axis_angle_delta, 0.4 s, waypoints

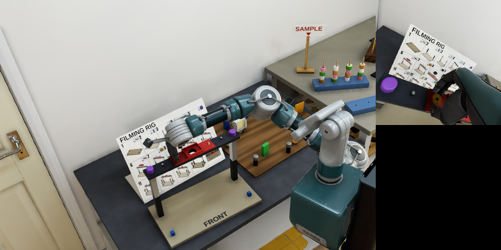R 558 172 1052, 0 -1 -100, 84 -54 0, 23, tips 14 27 124, 24 64 125, 7 67 125, -10 40 57, -22 41 52. Base. Camera -286 852 2085, 57 -52 -64, -73 -67 -11

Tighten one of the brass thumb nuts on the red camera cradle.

position: -0.1 -0.3 -0.1; rotation: 0.01 0.01 1.00 47.7; gripper: 3.2; thumb: 0.1 -0.3 0.0; index: 0.0 0.6 0.0; middle: 0.0 0.3 0.0; ring: 0.0 0.0 0.5; little: 0.1 -0.1 0.4
base: 0.0 0.0 0.0
